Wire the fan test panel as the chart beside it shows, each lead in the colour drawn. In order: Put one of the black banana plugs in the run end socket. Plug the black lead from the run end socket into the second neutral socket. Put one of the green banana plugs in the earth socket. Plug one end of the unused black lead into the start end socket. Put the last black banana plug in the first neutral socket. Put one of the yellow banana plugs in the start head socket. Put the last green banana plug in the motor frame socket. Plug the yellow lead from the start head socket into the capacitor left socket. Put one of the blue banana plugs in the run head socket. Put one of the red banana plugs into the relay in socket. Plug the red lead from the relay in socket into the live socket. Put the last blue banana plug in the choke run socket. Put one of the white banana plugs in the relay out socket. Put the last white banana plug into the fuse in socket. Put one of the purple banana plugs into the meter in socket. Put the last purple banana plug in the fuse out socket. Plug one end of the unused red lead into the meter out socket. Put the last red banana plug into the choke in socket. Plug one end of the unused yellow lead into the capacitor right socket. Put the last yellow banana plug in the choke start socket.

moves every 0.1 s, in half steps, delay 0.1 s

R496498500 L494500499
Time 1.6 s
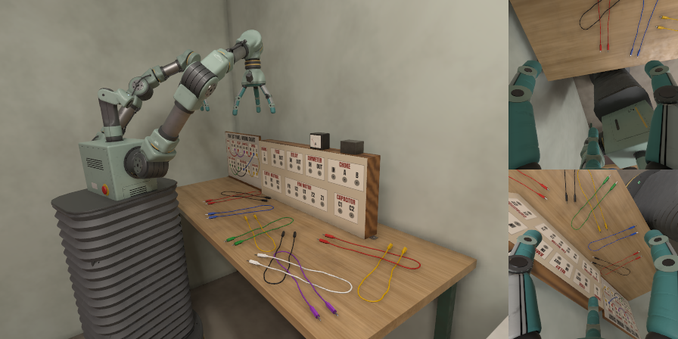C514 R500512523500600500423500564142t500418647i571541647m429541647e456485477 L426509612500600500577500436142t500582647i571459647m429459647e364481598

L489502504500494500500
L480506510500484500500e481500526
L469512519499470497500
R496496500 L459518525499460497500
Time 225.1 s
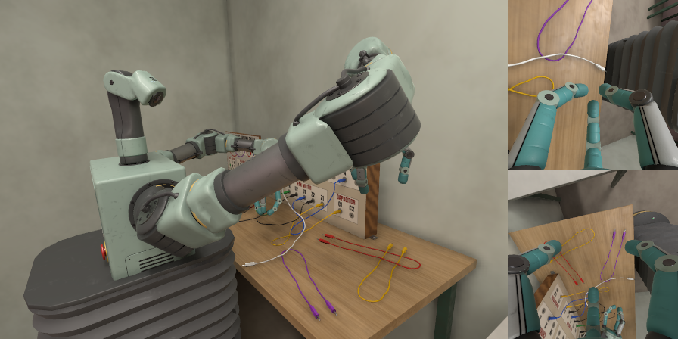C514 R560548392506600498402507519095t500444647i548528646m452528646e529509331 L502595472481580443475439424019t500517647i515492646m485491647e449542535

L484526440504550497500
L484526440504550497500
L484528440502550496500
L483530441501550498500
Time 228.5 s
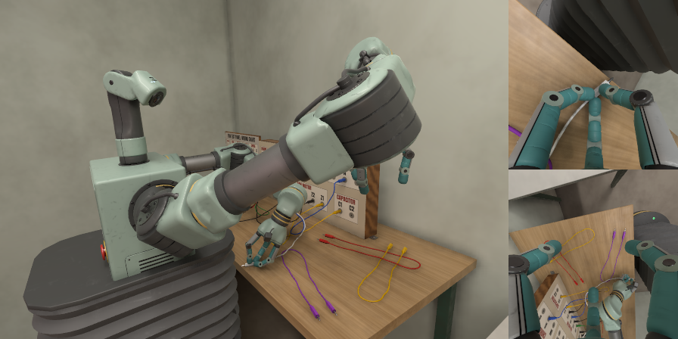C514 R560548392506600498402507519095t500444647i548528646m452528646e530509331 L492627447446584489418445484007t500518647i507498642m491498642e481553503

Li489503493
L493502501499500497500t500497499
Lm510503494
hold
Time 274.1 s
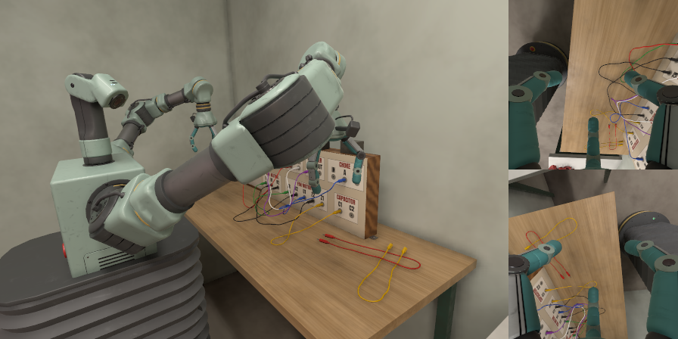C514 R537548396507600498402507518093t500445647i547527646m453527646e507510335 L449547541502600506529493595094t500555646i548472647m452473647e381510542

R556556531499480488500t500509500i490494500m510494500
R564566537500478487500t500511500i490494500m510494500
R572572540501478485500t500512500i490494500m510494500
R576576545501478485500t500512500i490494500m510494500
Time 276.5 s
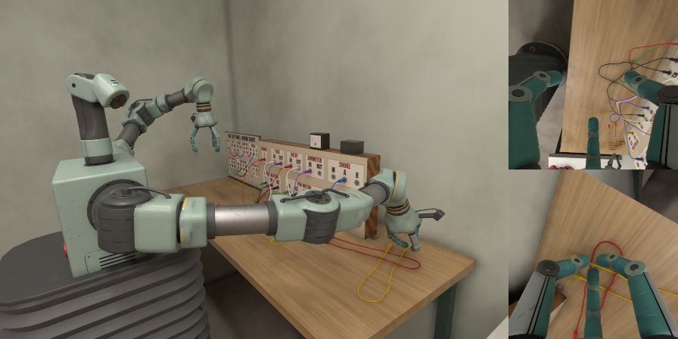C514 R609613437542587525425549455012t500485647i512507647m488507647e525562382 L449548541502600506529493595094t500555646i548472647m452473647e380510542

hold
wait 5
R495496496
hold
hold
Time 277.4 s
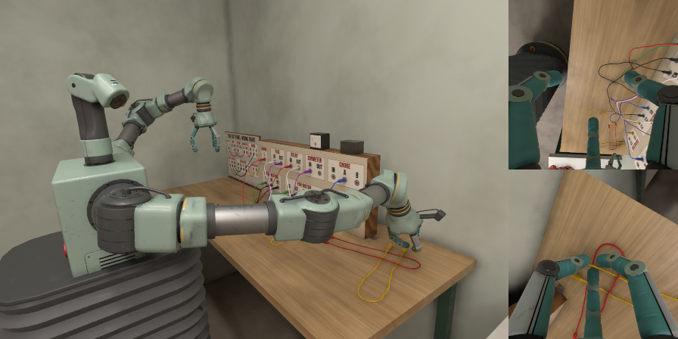C514 R610613437543587526426550455012t500485647i512507647m488507647e525562383 L449548541502600506529493595094t500555646i548472647m452473647e380510542

R495496497
hold
hold
R495524497
R495548497
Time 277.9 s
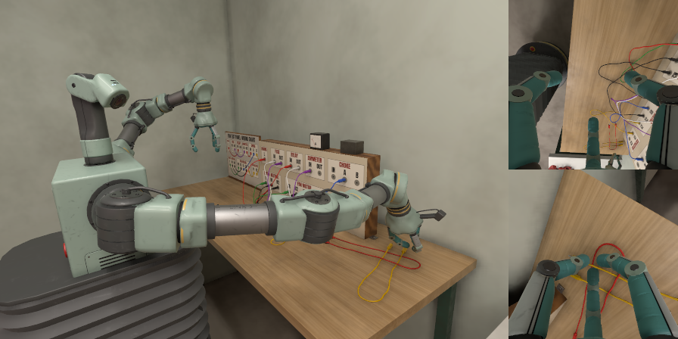C514 R610613437543587526426550455012t500485647i512507647m488507647e525562383 L449548541502600506529493595094t500555646i548472647m452473647e380510542

R495562497
R496556498
R497540496
R495526496
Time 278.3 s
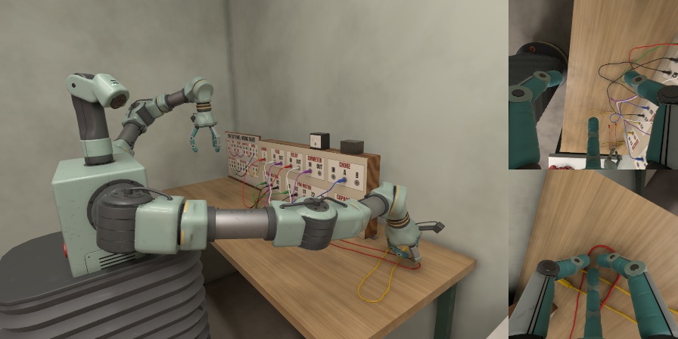C514 R610623437543587526426550455013t500485647i512507647m488507647e524567384 L449548541502600506529493595094t500555646i548472647m452473647e380510542

R490512493
R483504485e505502471
R473498474
R461498460m500501500
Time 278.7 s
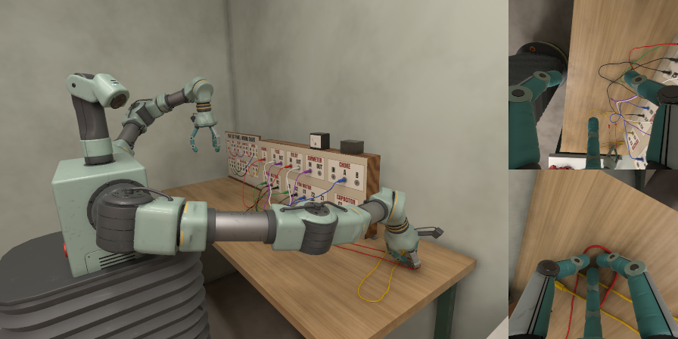C514 R609625436543586526426550455012t500485647i512507647m487506647e524569383 L449548541502600506529493595094t500555646i548472647m452473647e380510542

R444498445
R428498428
R420498416
R416498410
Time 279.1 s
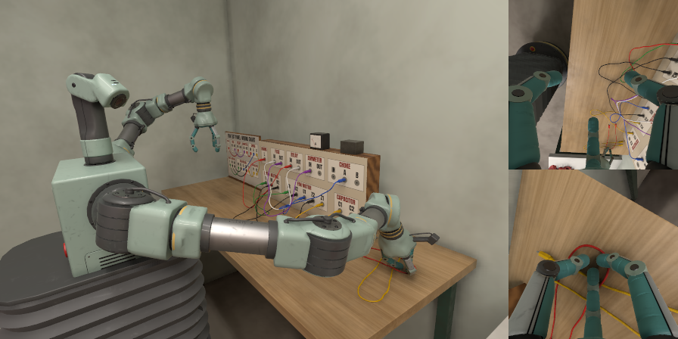C514 R600626427544586525426551455012t500485647i512507647m488507647e525569364 L449548541502600506529493595094t500555646i548472647m452473647e380510542

R419498409
R422498408
R424498407
R425498405
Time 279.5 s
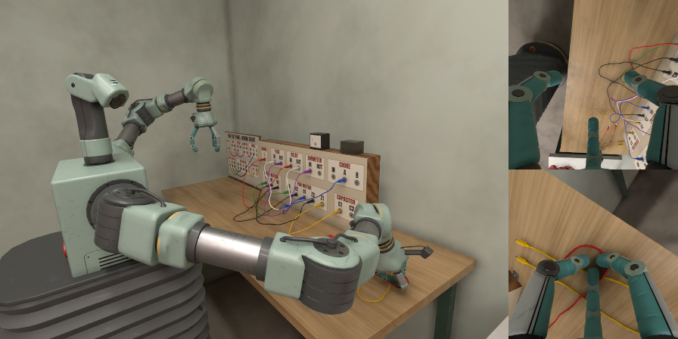C514 R587626412544586526426551455012t500485647i512507647m488507647e521569342 L449547541502600506529493595094t500555646i548472647m452473647e381510542

R422498408
R417498413
R411498421i501501500 L498498499
R406498427m499501500
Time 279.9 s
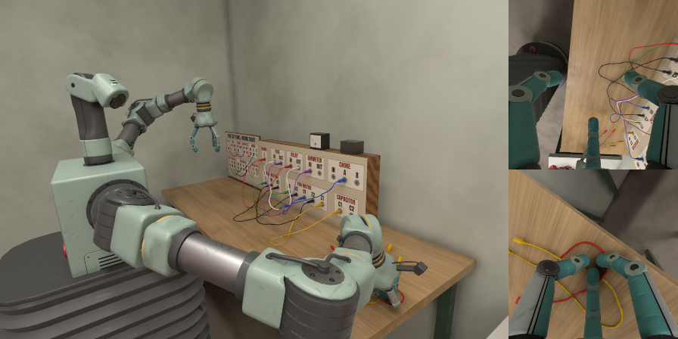C514 R574626397544586526426551455012t500485647i512507647m488507646e513567324 L449547540502600506529493595094t500555646i548472647m452473647e381510542

R399498437
R395498446m499502500
R390498457
R386498469
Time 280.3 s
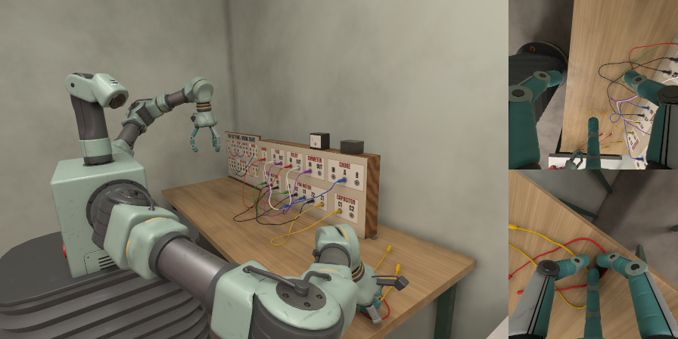C514 R558626387544586526426551455013t500485647i513507646m487507646e504564310 L449547540502600506529493595094t500555646i548472647m452473647e381510542

R383498485
R384498503m500501501
R387498524
R395498541
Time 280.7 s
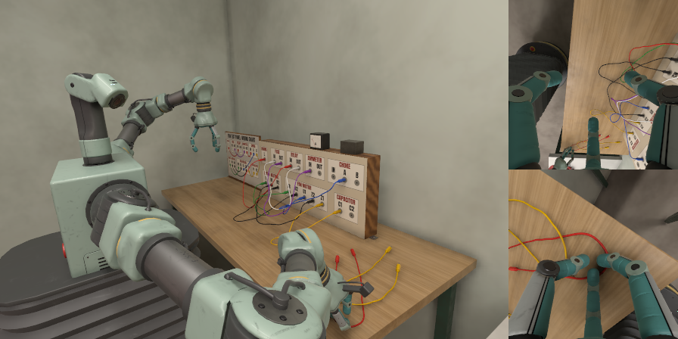C514 R539626385543586526426550455013t500485647i513507646m488507646e498561303 L449547540502600506529493595094t500555646i548472647m452473647e381510542

R413498548e533516533
R432498546
R455498534i499501500
R471498524m498502501
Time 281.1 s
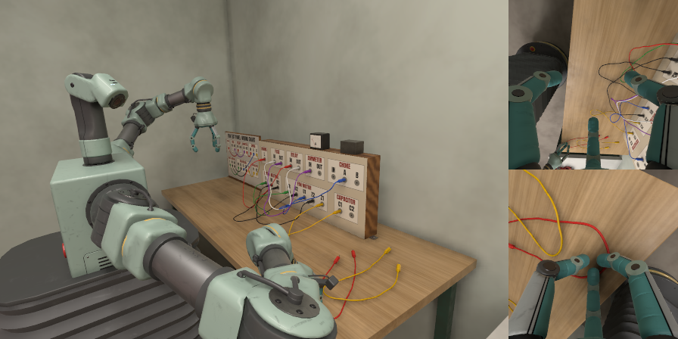C514 R526626392543586526426550455013t500485647i513507646m488507646e501564307 L449548541502600506529493595094t500555646i548472647m452473647e381510542

R490494507
R507490490
R524476478
R533460471m499500500
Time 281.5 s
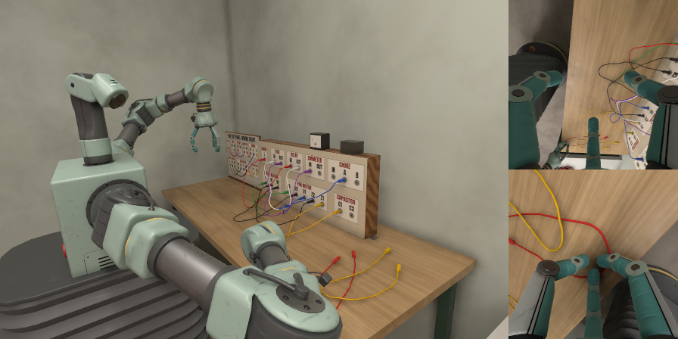C514 R524625393543587526426550455014t500485647i512508646m487508647e503565309 L449548541502600506529493595094t500555646i548472647m452473647e381510542

R532442473m501499499
R524430478
R516432485m501499500
R509444491
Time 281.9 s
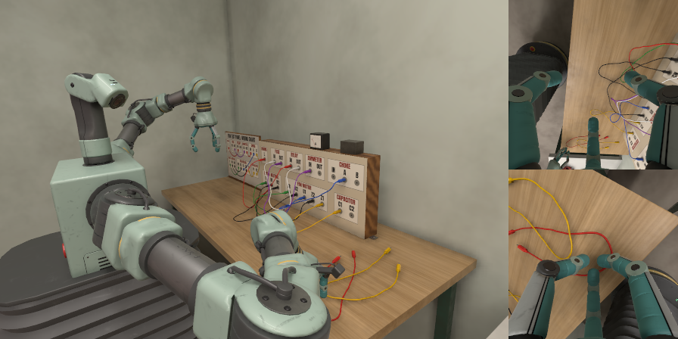C514 R529616389543587526426550455013t500485647i512508646m487508646e499560305 L449547540502600506529493595094t500555646i548472647m452473647e381510542

R504464495
hold
hold
hold
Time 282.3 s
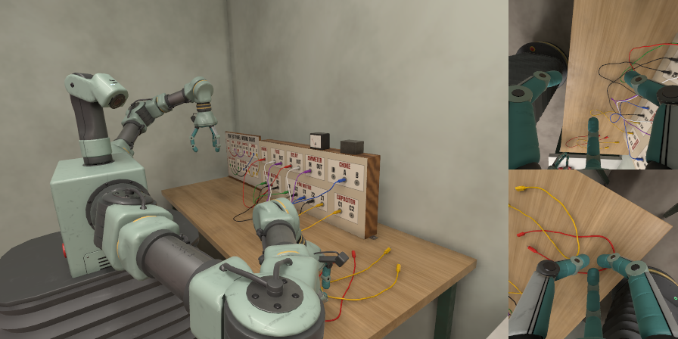C514 R530611388543587526426550455013t500485647i512508646m488507647e498558303 L449548541502600506529493595094t500555646i548472647m452473647e381510542

hold
hold
hold
R500500500
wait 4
R497480501t500497500i503501500m497501500
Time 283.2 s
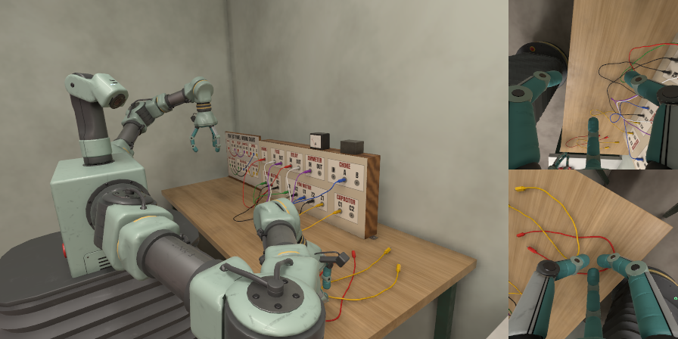C514 R531611388543587526426550455013t500485647i512508646m488507647e498558303 L449547541502600506529493595094t500555646i548472647m452473647e381510542

R497460501
R497436501t500498500m498501500
R498422499
R498418499
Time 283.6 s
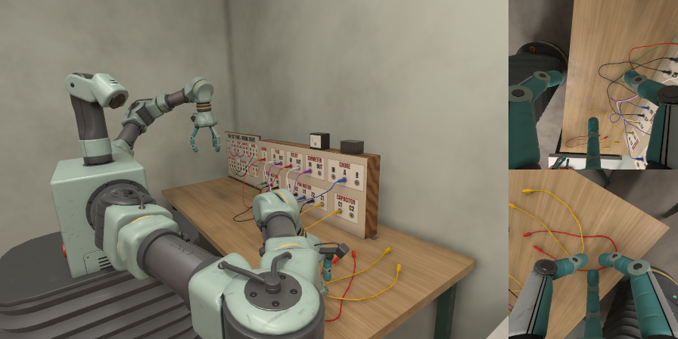C514 R531605389543586526426550455018t500483647i515509646m485508647e499556303 L449547541502600506529493595094t500555646i548472647m452473647e381510542

R498422499
R497434501
R497448501
R497468501
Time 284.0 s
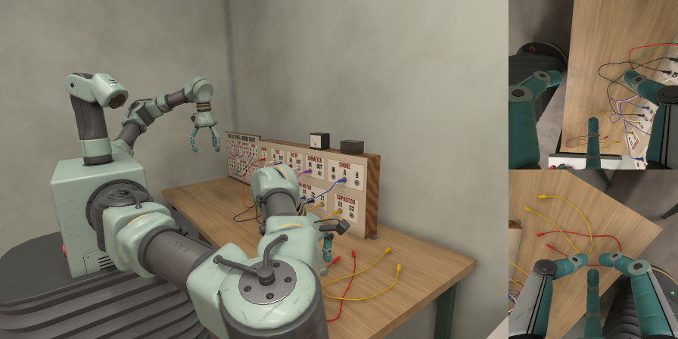C514 R531593389543587526426550455018t500483647i515509646m485508647e499553304 L449547541502600506529493595094t500555646i548472647m452473647e381510542

hold
hold
hold
hold
B501503500
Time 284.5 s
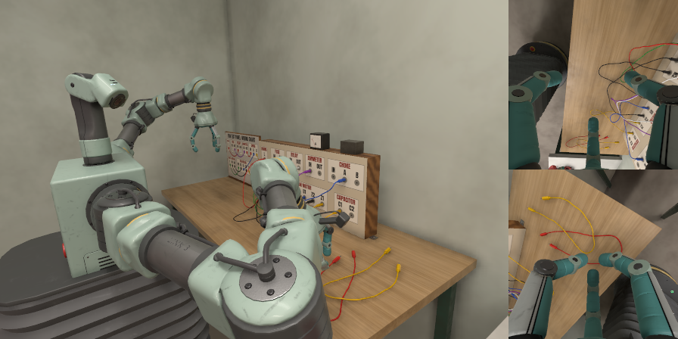C514 R531590389543587526426550455018t500483647i515509646m485508647e500552305 L449548541502600506529493595094t500555646i548472647m452473647e381510542

B505513500
B511526500
B516539500
B519548501
